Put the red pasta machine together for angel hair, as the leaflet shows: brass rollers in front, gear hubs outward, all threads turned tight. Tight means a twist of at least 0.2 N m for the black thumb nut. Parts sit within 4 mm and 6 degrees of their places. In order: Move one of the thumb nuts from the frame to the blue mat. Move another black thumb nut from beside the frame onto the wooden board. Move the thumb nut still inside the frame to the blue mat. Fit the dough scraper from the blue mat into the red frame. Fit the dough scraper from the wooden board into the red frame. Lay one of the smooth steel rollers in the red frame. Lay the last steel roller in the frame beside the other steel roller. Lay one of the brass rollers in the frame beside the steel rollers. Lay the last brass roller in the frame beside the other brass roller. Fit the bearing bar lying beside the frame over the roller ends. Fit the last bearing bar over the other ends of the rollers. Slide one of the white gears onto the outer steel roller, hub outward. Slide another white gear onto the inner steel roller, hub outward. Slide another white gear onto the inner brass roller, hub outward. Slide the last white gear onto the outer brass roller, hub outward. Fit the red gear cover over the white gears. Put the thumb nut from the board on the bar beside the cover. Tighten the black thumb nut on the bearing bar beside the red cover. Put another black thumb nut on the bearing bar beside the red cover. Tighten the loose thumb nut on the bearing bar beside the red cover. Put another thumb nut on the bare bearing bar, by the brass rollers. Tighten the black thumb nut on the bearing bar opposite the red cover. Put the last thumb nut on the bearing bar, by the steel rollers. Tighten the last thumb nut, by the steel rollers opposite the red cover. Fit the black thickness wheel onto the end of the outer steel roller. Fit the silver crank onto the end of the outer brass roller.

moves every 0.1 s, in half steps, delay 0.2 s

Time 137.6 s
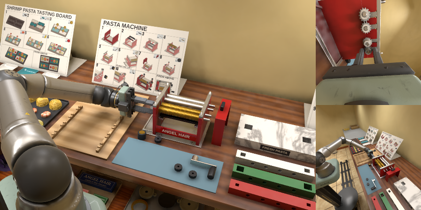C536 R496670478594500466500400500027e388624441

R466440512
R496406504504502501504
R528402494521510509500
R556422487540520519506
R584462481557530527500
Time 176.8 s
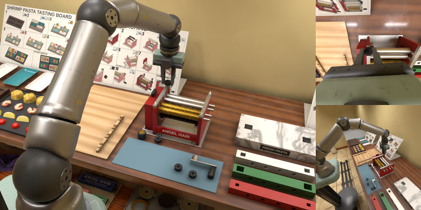C536 R509659504500600500593500464025e460570434

R500498500500608500500
R500498500500608500500
R500498500500608500500e475514515
R500498500500608500500
R500498500500608500500
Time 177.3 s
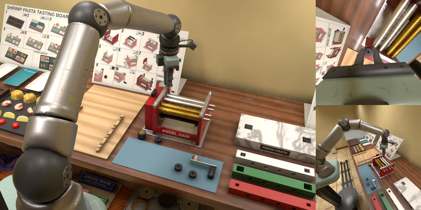C536 R509659504500600500515500401025e454573438

R500498500500608500500
R500498500500606500500
R501498499500580500500
R500500500500460500500
hold
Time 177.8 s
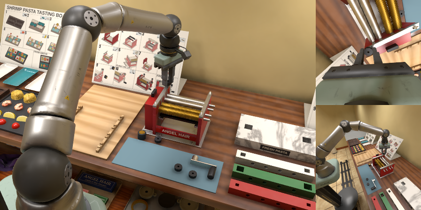C536 R509659504500600500424500435025e449577441

hold
hold
hold
R500500500500522500500
R500500500500546500500
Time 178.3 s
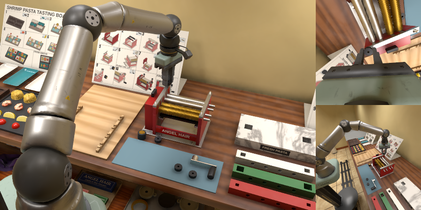C536 R509659504500600500436500423025e450576440

R500500500500554500500
R500500500500550500500
R500500500500542500500
R500500500500532500511
R501500499500520500500
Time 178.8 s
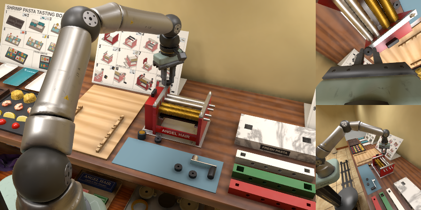C536 R509659504500600500415500448025e448577441

Re493506504
hold
hold
hold
R510482490501486499500
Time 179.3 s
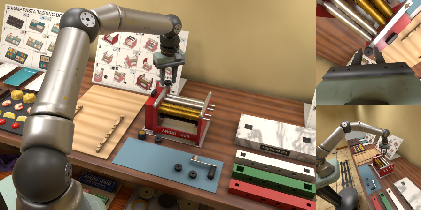C536 R509659504500600500408500462036e447578442

R522468477504470498500
R540480455506442497500
R547504439507416493500
R529510434508402488500
R504502435509398484503
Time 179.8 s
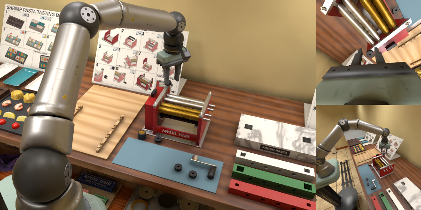C536 R514655499501600503420503440036e449572438

R491498437508398480500
R490500438507396481500
R489500439507396481500
R487500441507398481500
R481508441508398480500
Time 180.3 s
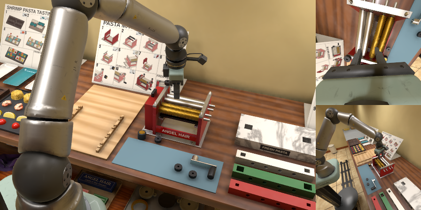C536 R517656481507599516505515401039e452554421

R479524441507398479500e529470437
R469554446505406480500
R459582456505416480500
R458602469505436483500
R457606478505454486500
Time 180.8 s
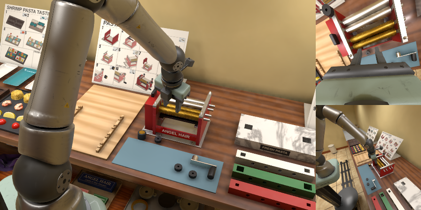C536 R511663465504596529585511449039e461544403

R464590485503468489500
R474562489501478493500
R484532496501488496500
R497510500501496499500
R500500500
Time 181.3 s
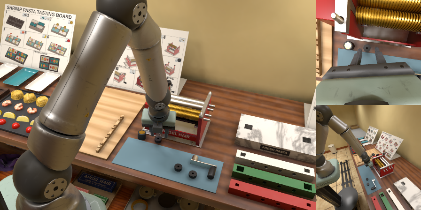C536 R501687459503594534599500489039e482552401

hold
R501502501
R500512506
R499524510
R500530511
